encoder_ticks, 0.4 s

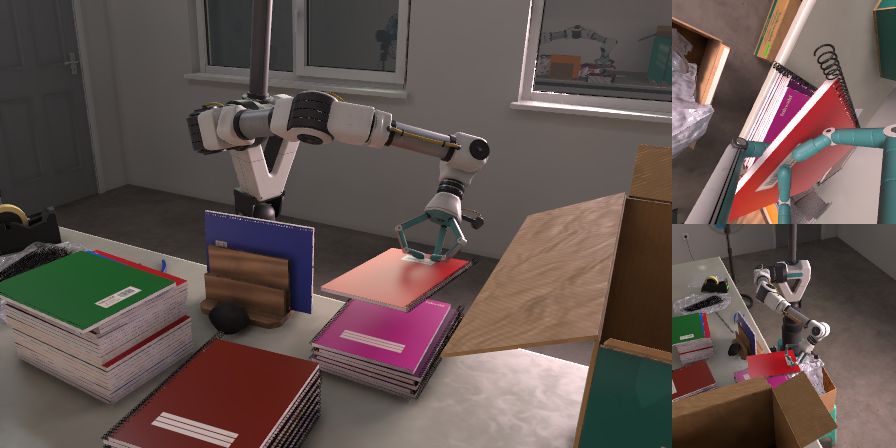R joints 113 4 -120 58 -96 100 -53, 692 -125 898, 14 -66 -74, 15 -73 67, 25, tips 0 24 182, 13 10 143, -13 8 144. Torso joints 254. Base. Camera 1313 -1099 1464, -62 69 -36, 74 67 1
3329,2090,688,2713,961,3190,1440,25,0,24,182,13,10,143,-13,8,144,254,0,0,2048

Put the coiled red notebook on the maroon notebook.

3366,2225,660,2797,923,3145,1378,34,0,37,172,14,8,146,-14,8,146,254,0,0,2048
